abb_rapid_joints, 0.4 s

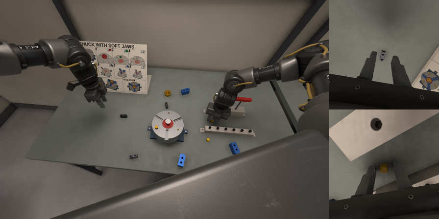R joints 83 55 -124 108 -53 -15 -3, 406 -398 837, 0 0 -100, -62 -78 0, 36. L joints 99 10 -123 75 -62 16 49, 603 150 972, 0 0 -100, 96 -29 0, 31. Torso joints 826. Base. Head -17 56. Camera 119 -22 1510, 54 -17 -83, -30 -96 0
T_ROB_R: MoveAbsJ [82.8,54.9,-123.7,107.6,-52.7,-15.0,-2.6], vmax, fine, tool0;
T_ROB_R: g_MoveTo 36.3;
T_ROB_L: MoveAbsJ [98.8,10.5,-122.8,75.1,-61.8,16.1,49.0], vmax, fine, tool0;
T_ROB_L: g_MoveTo 30.5;
Set_torso [826.3];
Set_base [0.0,0.0,0.0];
Set_head [-17.3,55.6];

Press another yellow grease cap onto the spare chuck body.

T_ROB_R: MoveAbsJ [82.6,54.9,-123.7,107.5,-52.5,-15.1,-2.8], vmax, fine, tool0;
T_ROB_R: g_MoveTo 0.3;
T_ROB_L: MoveAbsJ [98.7,10.4,-122.9,75.0,-61.8,16.1,49.0], vmax, fine, tool0;
